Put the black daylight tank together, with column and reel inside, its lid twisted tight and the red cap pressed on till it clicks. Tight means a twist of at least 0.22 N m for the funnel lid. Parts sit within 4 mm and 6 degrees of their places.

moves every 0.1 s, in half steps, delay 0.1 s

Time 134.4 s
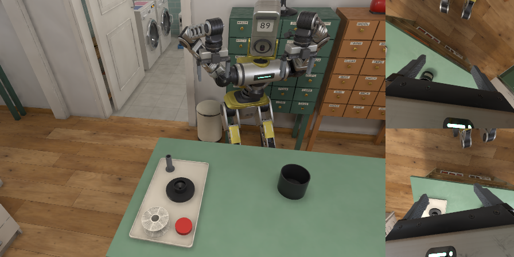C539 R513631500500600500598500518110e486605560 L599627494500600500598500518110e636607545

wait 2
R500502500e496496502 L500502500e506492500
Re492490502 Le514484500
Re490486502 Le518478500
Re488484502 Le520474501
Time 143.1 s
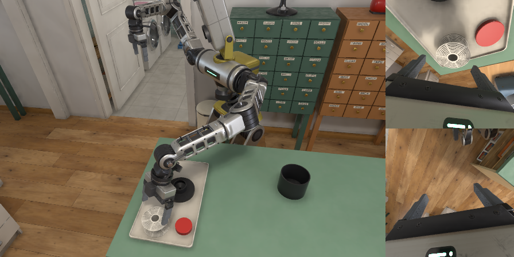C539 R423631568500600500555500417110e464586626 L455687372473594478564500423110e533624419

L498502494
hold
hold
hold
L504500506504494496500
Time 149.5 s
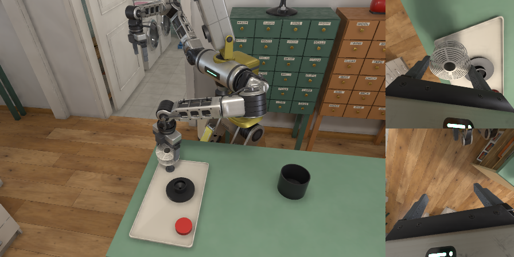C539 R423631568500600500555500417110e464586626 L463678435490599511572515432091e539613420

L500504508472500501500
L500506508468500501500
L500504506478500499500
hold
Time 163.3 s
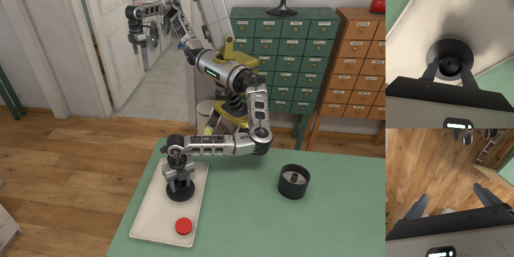C539 R423631568500600500555500417110e464586626 L476698407500600500589500545051e547648415

L580460496502496498500
L600464495502496496500e592476498
L606464495502496496500e596472505
L610464495502496496500
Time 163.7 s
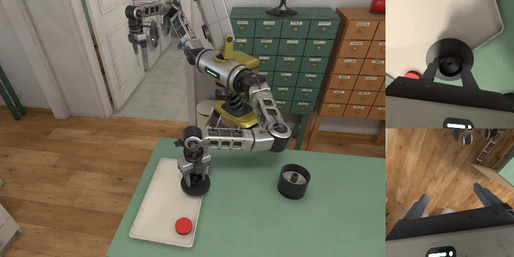C539 R423631568500600500555500417110e464586626 L493689406501600500588499547051e561644414

L610466497502496496500
L610466495502496496500
L610466495502496496500
L610470495504496496500
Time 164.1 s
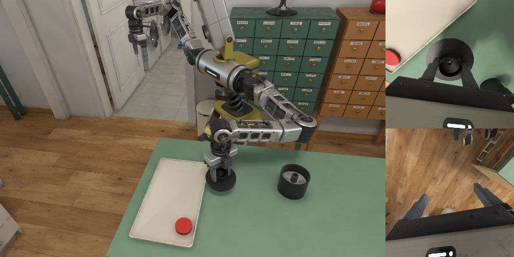C539 R423631568500600500555500417110e464586626 L517681405503600501587497550051e583639418

L612474495504496496500
L612480495502496496500
L612486495500496496500
L614492495502496496500
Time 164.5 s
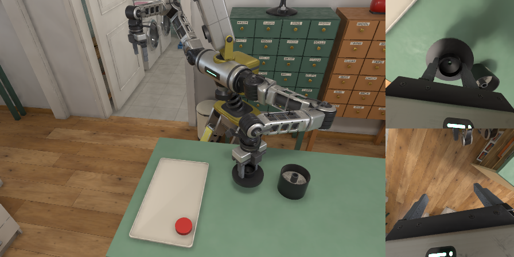C539 R423631568500600500555500417110e464586626 L541676404505600503585494552051e602634429

L614496495502494496500e564488568
L610498495
L602500495500496496500
L580500496
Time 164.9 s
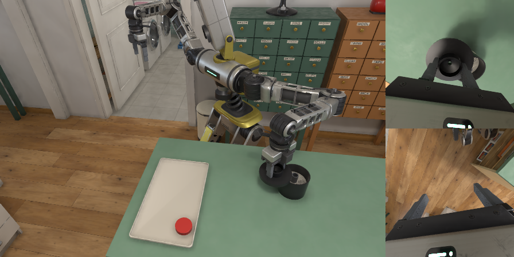C539 R423631568500600500555500417110e464586626 L566676403507600504583492555051e616630444

L552500497502498498500
L524500499
hold
L500500500
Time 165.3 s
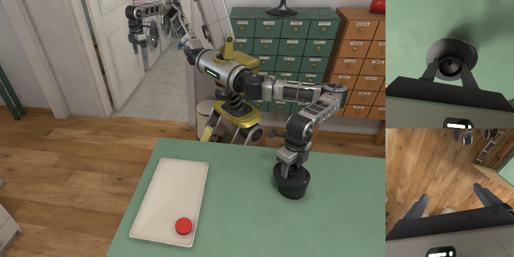C539 R423631568500600500555500417110e464586626 L575676403508600505582491556051e621629451

hold
L502500500
L510504504
L518510510
L520512513
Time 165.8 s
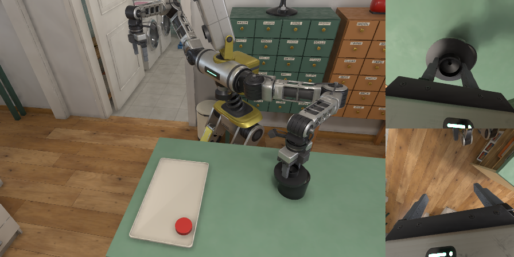C539 R423631568500600500555500417110e464586626 L577676403508600505582490556051e621629452

L522510513
L520508511
L516506508
L514504506
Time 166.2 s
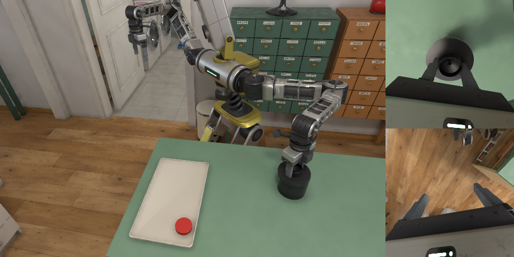C539 R423631568500600500555500417110e464586626 L581679406508600505582491556051e624628457

L512502506
L508502504
L504502502498500500500
L502502502498500502500
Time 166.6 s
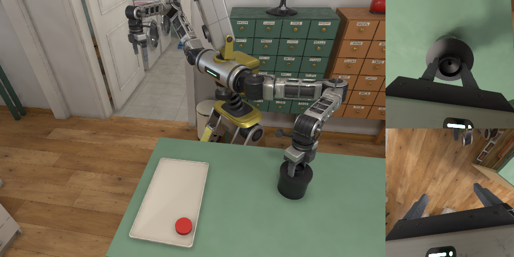C539 R423631568500600500555500417110e464586626 L583679407508600505582491556051e625628460

L502504502496500506500
L502506500494500510500
L502508500494500512500
L500508500496500508500
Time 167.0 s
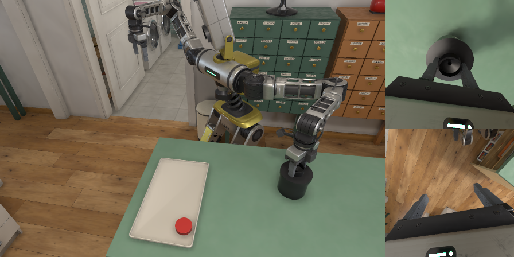C539 R423631568500600500555500417110e464586626 L584680407503600501583497556051e626629463

L500508500
L500506500
hold
hold
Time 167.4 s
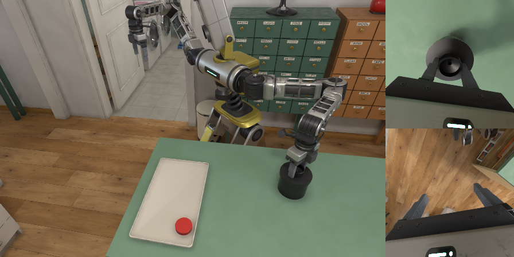C539 R423631568500600500555500417110e464586626 L584682407500600500583500556051e627630465

L500506500500512500500
L500512500500534500500
L500518500500560500500
L500522500500580500500
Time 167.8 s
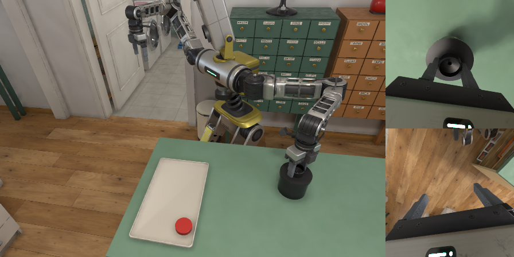C539 R423631568500600500555500417110e464586626 L584682407500600500591500542051e627630465

L500526500500590500500
L500530500502594500500
L500530502502596498500
L500530502502596498500
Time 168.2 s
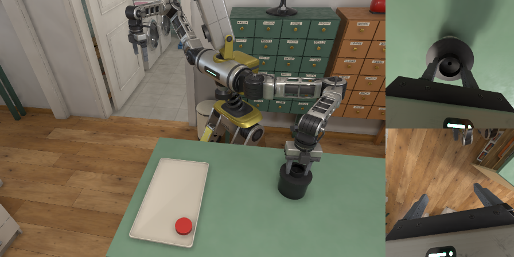C539 R423631568500600500555500417110e464586626 L583682407500600499597500477051e627630465

L500532500502594498500
L502532500502594498500
L502532500502596498500
L502532500502596498500
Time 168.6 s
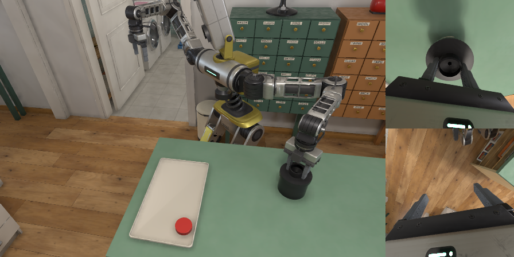C539 R423631569500600500555500417110e464586626 L583682407499600499560500420051e627629465

L502532500502594496500
L502534500500594496500
L502534500500596498500
L502532500500596498500
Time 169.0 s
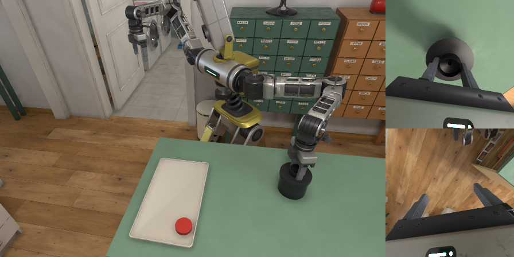C539 R423631569500600500555500417110e464586626 L583682407499600500494500400051e627629465

L502532500500594498500
L502532500500594498500
L502534498500586498500
L502532498500572498500
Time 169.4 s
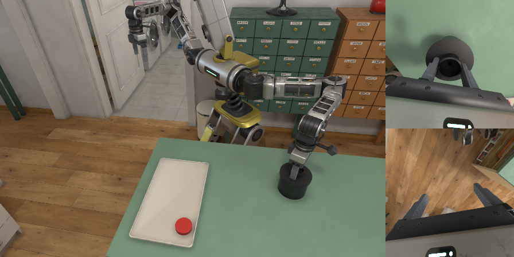C539 R423631568500600500555500417110e464586626 L583683407499600500432500426051e627629465

L500532498500556498500
L500534498500542498500
L502534498500526500500
L502534500500514500500
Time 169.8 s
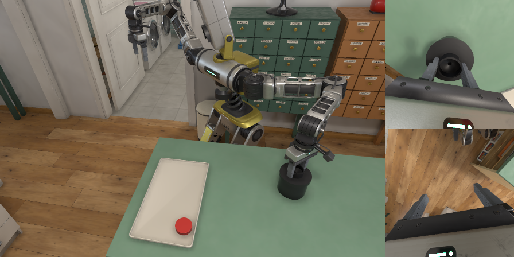C539 R422631569500600500555500417110e464586626 L583683407500600500412500453051e627629464

hold
hold
L504498498
L504492498
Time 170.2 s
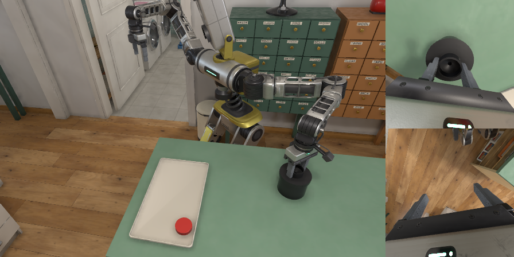C539 R422631568500600500555500417110e464586626 L583683407500600500410500456051e627629464

L502492500
L500494504500500500515
hold
hold
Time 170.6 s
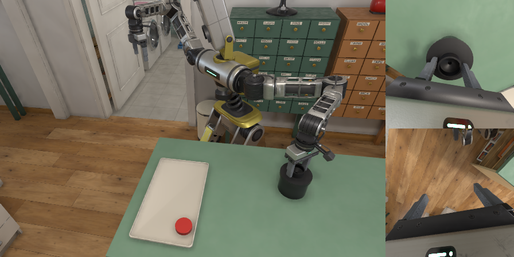C539 R423631568500600500555500417110e464586626 L584681407500600500410500457066e627628465

L500500500
L500496500
L500482500
L498464500500498500500
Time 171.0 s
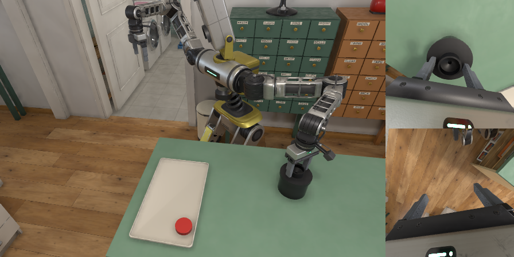C539 R423631568500600500555500417110e464586626 L584680407500600500410500457066e627628465

L490438496500492500500
L476424491500486502500
L441448478500478504500
L409482468502472504503e462500419
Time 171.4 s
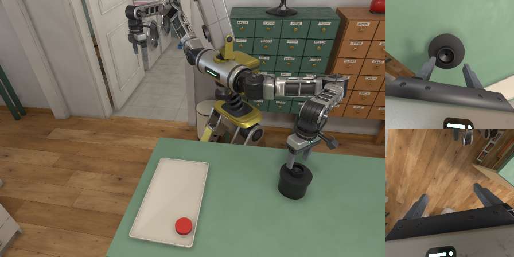C539 R423631568500600500555500417110e464586626 L580667406499600499413499450066e626626462

L391500461502468504500e452508409
L389502461500468504500e444512410
L391502463500468504500e438520414
L391502463502468504500
